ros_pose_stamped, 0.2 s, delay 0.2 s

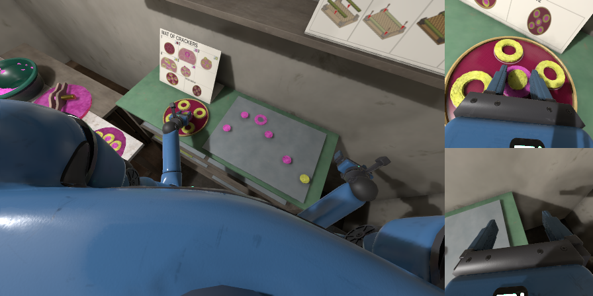R 442 -460 160, 73 -34 -59, -43 -91 0, 94. L 583 377 35, 83 12 -55, 14 -99 0, 49. Camera 89 15 772, 41 11 -91, 25 -97 0
right_pose: {position: {x: 0.4423, y: -0.4601, z: 0.1595}, orientation: {x: 0.870, y: -0.194, z: 0.443, w: 0.099}}
right_gripper: {position: 0.0940}
left_pose: {position: {x: 0.5832, y: 0.3767, z: 0.0352}, orientation: {x: -0.877, y: -0.062, z: -0.476, w: 0.033}}
left_gripper: {position: 0.0488}

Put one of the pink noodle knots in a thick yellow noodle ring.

right_pose: {position: {x: 0.4424, y: -0.4601, z: 0.1595}, orientation: {x: 0.870, y: -0.194, z: 0.443, w: 0.099}}
left_pose: {position: {x: 0.5833, y: 0.3768, z: 0.0455}, orientation: {x: -0.877, y: -0.062, z: -0.475, w: 0.033}}
left_gripper: {position: 0.0526}
